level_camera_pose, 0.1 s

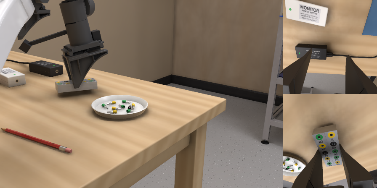R -169 232 788, 20 98 4, -39 4 92, 40. L -386 141 985, 0 100 -1, -70 1 71, 75. Camera 264, 0 32 95, 100 -1 0
R458558447520598504461504592040 L404535496500600499430501571075

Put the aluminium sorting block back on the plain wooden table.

R457560448520598503463505593036
